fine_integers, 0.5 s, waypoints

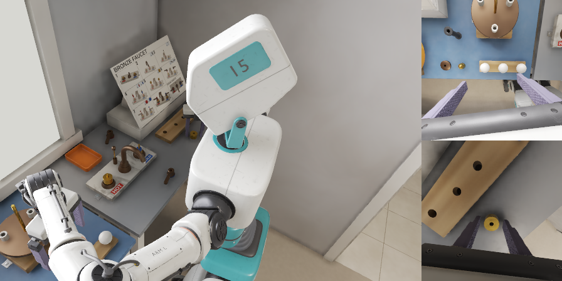R 306 -456 23, 0 0 -100, -90 -43 0, 58. L 404 338 231, 0 0 -100, 0 -100 0, 128. Base. Camera -2 649 1087, 14 -71 -69, -94 -32 14
30558,-45561,2275,26517,-16835,-23,5790,40450,33838,23086,-31412,-14,-7,12800,0,0,0

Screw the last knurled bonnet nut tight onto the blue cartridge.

30553,-45561,1575,26536,-16839,26,1790,40437,33845,23092,-31415,-15,-8,12800,-11,-6,-3
